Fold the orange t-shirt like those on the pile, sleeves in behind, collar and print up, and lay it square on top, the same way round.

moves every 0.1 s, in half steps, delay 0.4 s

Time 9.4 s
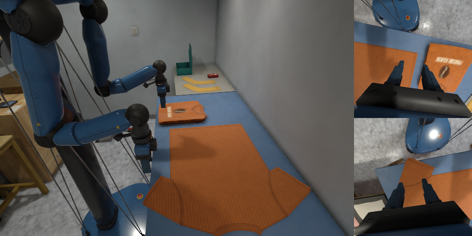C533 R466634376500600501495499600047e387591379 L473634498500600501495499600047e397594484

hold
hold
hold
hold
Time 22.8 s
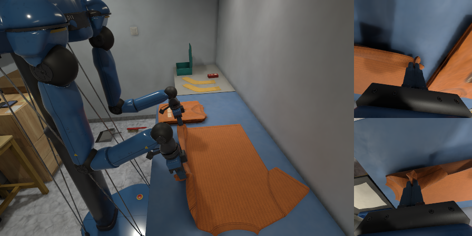C533 R503651377527596501495500600005e413624377 L500668495520598502489500599003e410624485

hold
R502500499
hold
R504500498
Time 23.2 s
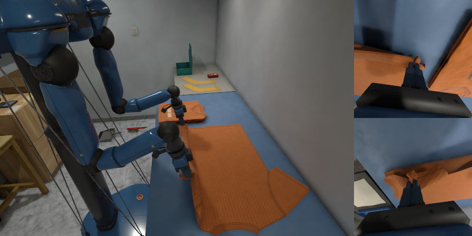C533 R505650377527596501495500600005e415624377 L501668495519598501490500600003e412624485

hold
hold
hold
hold
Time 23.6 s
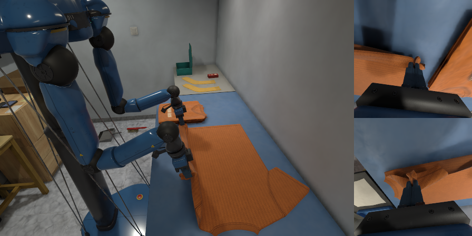C533 R505650377527596501495500600005e415624377 L501668495518598501490500600003e412624485

hold
hold
hold
hold
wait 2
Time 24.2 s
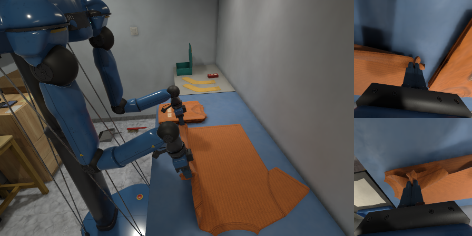C533 R505650377527596501495500600005e415624377 L501668495518598502490500600003e411624485

R533502500501500502500 L513498501499506503500
R565504504500500504500 L524500500499510507500
R577510505501500506500 L531504501500512511500
R574516504500500509500 L531508501500512511500
R569522502500500509500 L526508499499512513500
R561526503500500509500 L522510499499510513500
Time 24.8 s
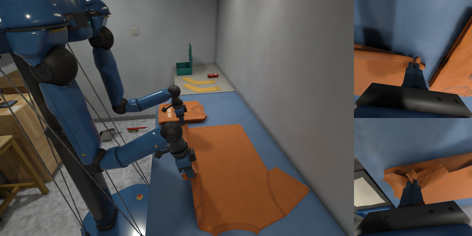C533 R510650377527596501495500600005e418624377 L502668495517598501493501600003e413624485

R554530502499500512500 L520512500500510511500
R549534502499500512500 L518514501500510511500
R543538503499500512500 L516516502500510511500
R538538502499502512500 L515516500500510511500
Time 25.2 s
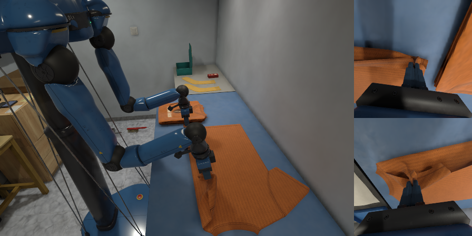C533 R526655378520598501495500600005e436622377 L509670495508600499501500600003e424623487

R531536501500502511500 L513516499502508510500
R527536501500500511500 L509516500502508510500
R521534502499500512500 L507514501501508508500
R518532501499500512500 L506514499501506506500
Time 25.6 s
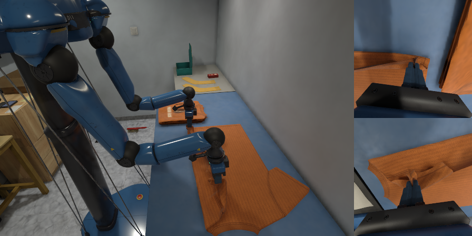C533 R537664379509600500496501600005e453616378 L513674495498600500509500600003e435621487

R515530500500500509500 L504514500501506506500
R513528501501500508500 L504512500501506506500
R509526500500500509500 L504510500501504506500
R509524500499500507500 L503512501501504506500
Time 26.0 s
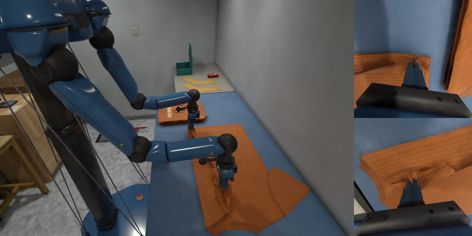C533 R542671379501600500496500600005e460613378 L515677495492600501514500599003e439619487

R507524501499500507500 L503512501502504504500
R504520500501500506500 L502508499502504504500
R503512501 L500506500
hold
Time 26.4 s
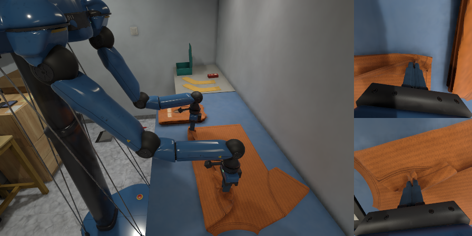C533 R545678379493600500496500600005e470606378 L516680495487599502518500598003e444618488

hold
R499498498
hold
hold
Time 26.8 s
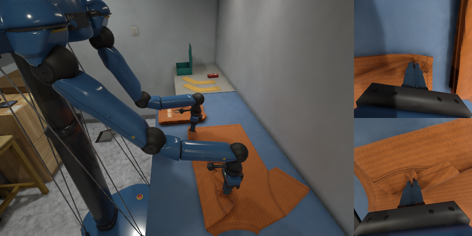C533 R545681379490599500496500600005e474603378 L516681495485599503519500598003e445617487

hold
R498498501498500501500
R498498501
hold
hold
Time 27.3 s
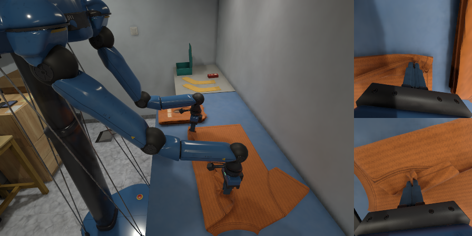C533 R545681379490599500496500600005e474603378 L516681495485599503519500598003e445617487

R497490499501500497500 L497496499
R493478499500500496500 L496494500
R487470499500500496500 L494492501499498498500
R485468500500500496500 L492490501
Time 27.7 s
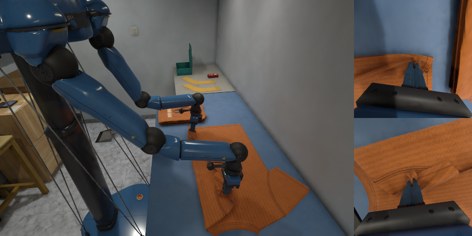C533 R545681379490599499496500600005e474603378 L516681495485599503519500598003e445617487

R482464499501500493500 L491488500499498498500
R480458500501500493500 L491486500499498498500
R473454499500500491500 L487486501501496497500
R464450499500500489500 L485488500500496496500
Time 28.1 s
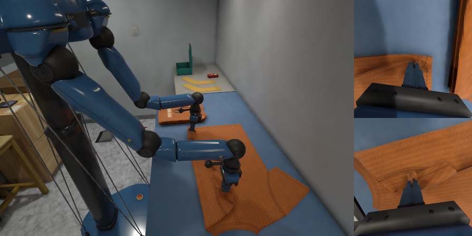C533 R543675379493600499496500600005e467608378 L515680495486599502518500598003e443618487

R455452498501500488500 L482488499499496494500
R449454499501500488500 L480488500499496494500
R444464497501500487500 L478490501499494492500
R444474497501500487500 L479494498499494492500
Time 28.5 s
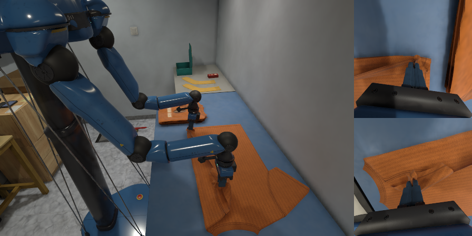C533 R537665379501600500496500600005e457614378 L513677495488599502516500599003e439619487

R446488496 L482498499499496494500
R452498495 L485500500500496496500
R459508497 L487504499498496496500
R466512498 L491504500498496496500
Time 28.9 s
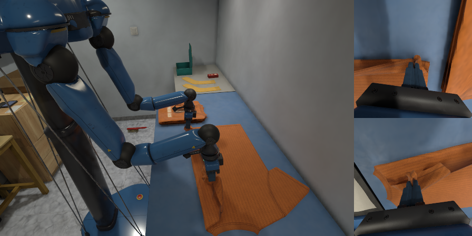C533 R527658378510600501495500600005e446619378 L509675495494600501512500599003e434621487

R471514500499500503500 L493504499500496496500
R475514498 L493504499
R479512498 L494504501499498498500
R482510499501500502500 L496502500499498498500
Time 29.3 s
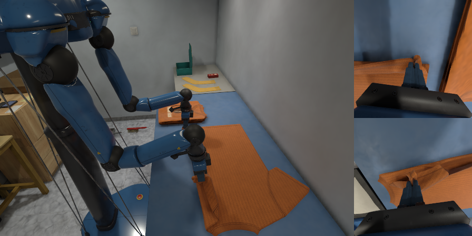C533 R516658378511599501495500600005e433623377 L505676495497600500508500600003e427623487

R491506500
hold
L500500500
hold
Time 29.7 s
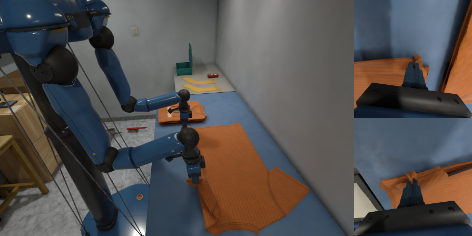C533 R511661378510599501495500600005e428623377 L504676494500600500506500600003e425623487

hold
hold
hold
hold
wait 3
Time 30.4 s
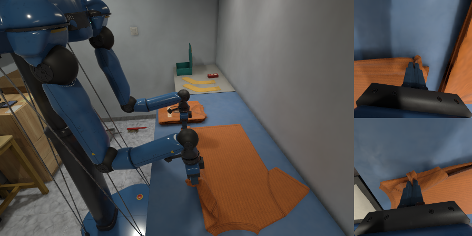C533 R511661378510600501495500600005e428623377 L504676494500600500506500600003e425623487

R489494500499500498500 L496498500501496497500
R478486499 L491496500500494496500
R471484498501500497500 L489496500499494494500
R469482499 L487496499500494491500
R462482499499500498500 L484494498500492491500
R458482499498500496500 L484494498500490491500
R451486498500500496500 L482496499500488489500
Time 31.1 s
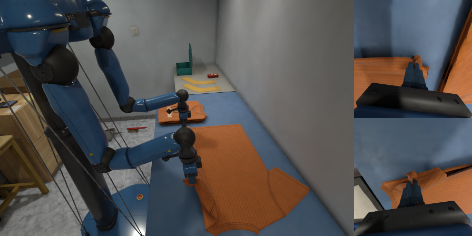C533 R508659377511599500495500600005e426624377 L503676494502600500503500600003e423623486

R444490497 L478496501501486487500
R437498496 L476498500502486486500
R432510495499500503500 L473502499502486486500
R430526496500500504500 L473504499502484484500
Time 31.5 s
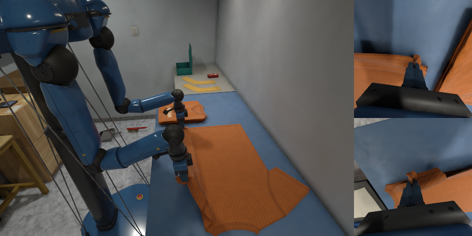C533 R498655377514599500495500600005e415624377 L499675494510599501495500600003e414624485

R431536498501500506500 L474506501503484483500
R437542497500500509500 L476508500504484485500
R446546496500500509500 L478510499502486486500
R457544497499500507500 L480510500501488488500
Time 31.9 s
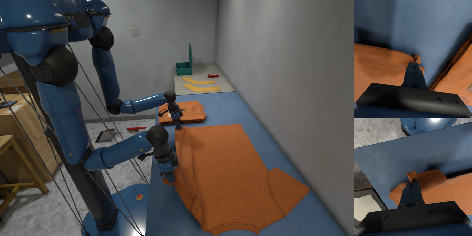C533 R485656376513599500495500600005e404623378 L494675494519598503485500599003e405624485

R466540498499500507500 L485508500501490493500
R473534499499500507500 L487506499502492495500
R478530499501500506500 L489506500502492495500
R484526498500500504500 L491506500502494495500
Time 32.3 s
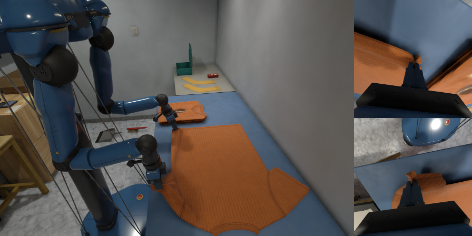C533 R471667376507600500495500600005e388620378 L488677494530595508474500596003e391622484

R487522499500500504500 L493504499501496497500
R489518500 L494502501501496497500
R491516500499500503500 L494502501501496497500
L496502502501496497500
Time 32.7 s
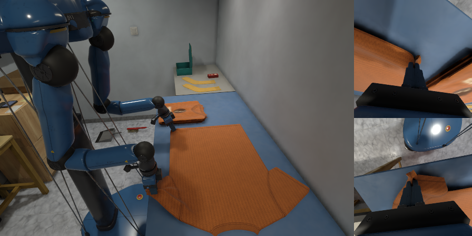C533 R467674376502600500495500600005e385619379 L486679494534593511468500595003e386621484

L498500501
hold
R500500500
hold
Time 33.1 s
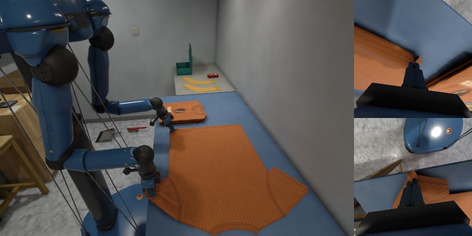C533 R465677376500600500495500600005e385619378 L485679494535593513466500594003e385621484

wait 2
B496500500
B485500500
B469500500
B456500500
B448500500
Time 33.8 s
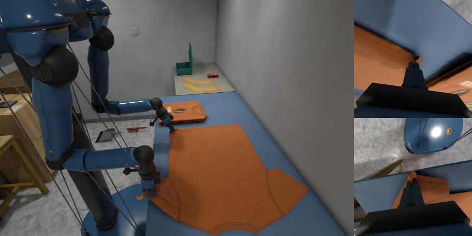C533 R464678376500600500495500600005e384619378 L485679494535593513466500594003e384620484

B447500500
B452500500
B462500500
B477500500
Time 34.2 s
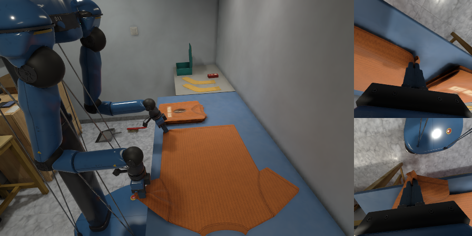C533 R451678375500600500495500600005e373619378 L471679493535593513466500594003e373620484

R509502500501500502500
hold
hold
hold
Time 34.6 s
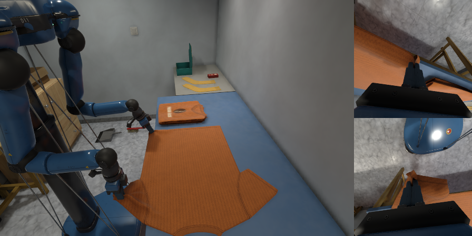C533 R429677374501600500495500600005e350619377 L449679492536592513466500594003e349620483

hold
hold
hold
hold
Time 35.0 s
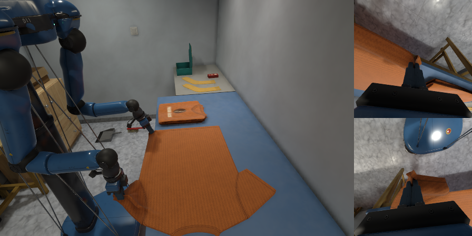C533 R431678374500600500495500600005e350619377 L451679492535593513466500594003e350620483

hold
hold
hold
hold
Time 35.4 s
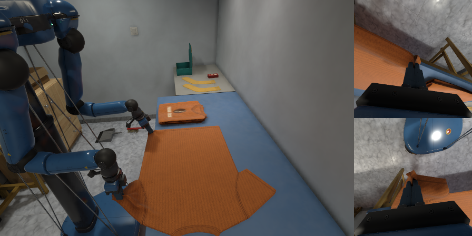C533 R430677374500600500495500600005e350619377 L450679492535593513466500594003e349620483

hold
hold
hold
R509492500 L503498501499502503500
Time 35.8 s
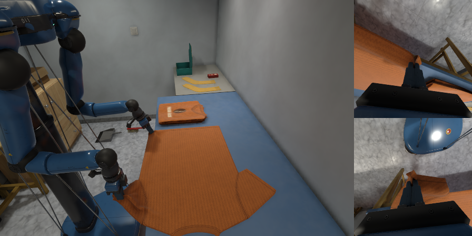C533 R430677374500600500495500600005e350619377 L450679492535593513466500594003e350620483

R516484502501500497500 L504496500498504505500
R518480501500500496500 L506496499498504505500
R520478500 L507496501498504505500
R524476500500500496500 L507496501499504507500
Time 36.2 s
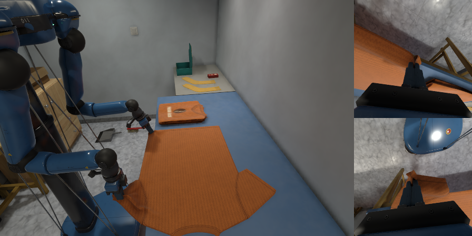C533 R431677374500600500495500600005e351619377 L450679492535593512466500594003e350621482

R527474501500500496500 L507494501499504507500
R529474502500500496500 L509494500499506507500
R534472502500500496500 L512494501497506508500
R538470502500500496500 L512494501496508511500
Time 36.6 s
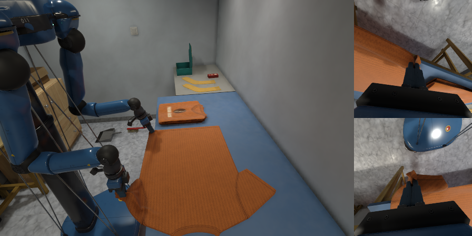C533 R435672374503600500495500600005e354620377 L452678492531595510470500595003e354622482

R543470503500500496500 L514494502498508514500
R550470504499500494500 L516496502497510519500
R556472503501500493500 L518494501496514521500
R563476503501500493500 L521494502495514524500
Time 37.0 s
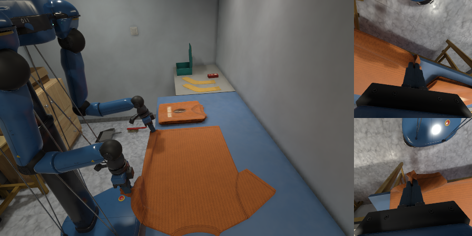C533 R443666375507600500495500600005e360622376 L454677493525597506475500597003e360623482

R567480503500500496500 L522496501494514527500
R570486504 L525498502496516526500
R571496503501500502500 L525498502498516525500
R570506504501500506500 L525500502498516525500
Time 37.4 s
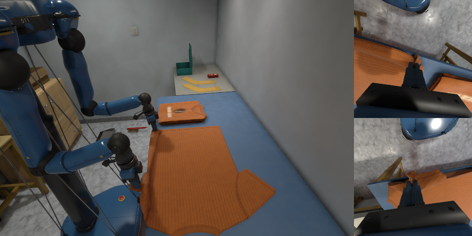C533 R455660375512599501495500600005e371624376 L458676493510599502484499599003e373624483

R565512504500500509500 L525502502499518522500
R563520503499500512500 L524504500499516522500
R558528502498500514500 L522504501501514522500
R552532503499500518500 L521504502501514522500
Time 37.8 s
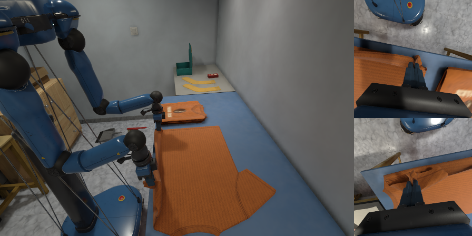C533 R470659376510600501495500600005e388624376 L463676493491600500496500600003e389623485

R546534504499500522500 L520504500501512522500
R540534502499500522500 L516506502502510519500
R534532502498500521500 L513506501501510517500
R525528502499500518500 L511506500502508514500
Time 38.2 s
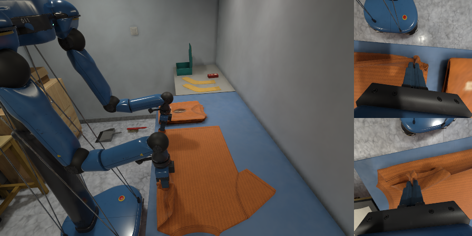C533 R483665376498600500495500600005e406621376 L468677493474597502508500600003e404620486

R520524500499500518500 L511504500503506512500
R515520500499500518500 L507504501502504510500
R513516501498500516500 L505502502501504508500
R512514501499500513500 L504504500501504506500
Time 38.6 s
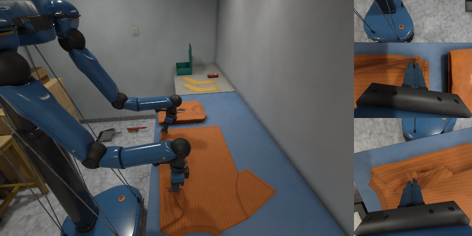C533 R491672377481598499495500600005e422615376 L472678493461592506515500599003e415615486

R509512500499500512500 L504504500501504506500
R506510499500500511500 L503502501501504506500
R506510499500500509500 L504500500
R506508499500500509500 L503502501502502504500
